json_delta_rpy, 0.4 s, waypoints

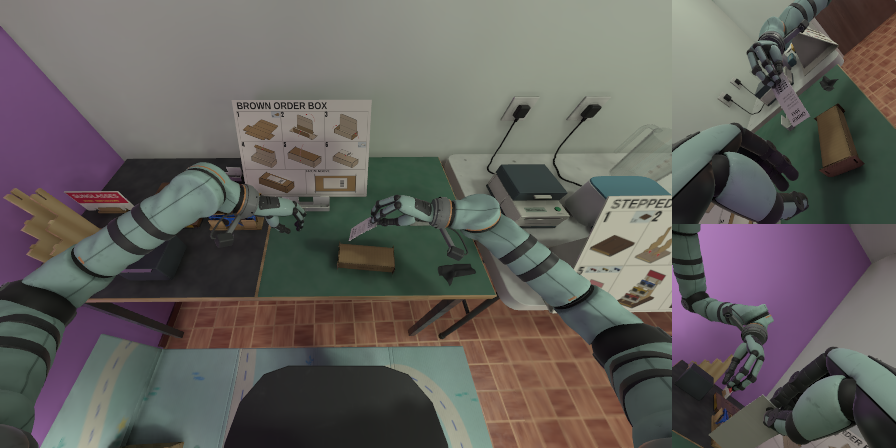R 461 -88 932, 9 76 -64, 19 62 76, 0, tips 13 34 104, 17 42 105, 4 43 105. L 459 101 901, 6 -16 -98, -34 92 -17, 12, tips 13 -27 105, 18 -52 105, 3 -52 105. Base. Head 0 45. Camera 153 0 1339, 59 0 -81, 0 -100 0

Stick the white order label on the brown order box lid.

{"right": {"position": {"x": 1.6, "y": -4.5, "z": -76.3}, "rotation": {"roll": 1.4, "pitch": -1.8, "yaw": 1.1}, "thumb": {"thumb_x": 1.8, "thumb_y": 7.1, "thumb_z": -2.3}, "index": {"index_x": 0.4, "index_y": -6.2, "index_z": -3.0}, "middle": {"middle_x": 0.1, "middle_y": -3.2, "middle_z": -1.7}}, "left": {"position": {"x": 14.5, "y": -96.2, "z": -80.4}, "rotation": {"roll": -3.8, "pitch": -1.4, "yaw": -15.6}, "thumb": {"thumb_x": 0.0, "thumb_y": 0.2, "thumb_z": 0.0}, "index": {"index_x": 0.0, "index_y": -0.2, "index_z": 0.1}, "middle": {"middle_x": 0.0, "middle_y": -0.2, "middle_z": 0.1}}, "base": {"forward": 0.0, "left": -0.1, "turn_left": 0.0}}
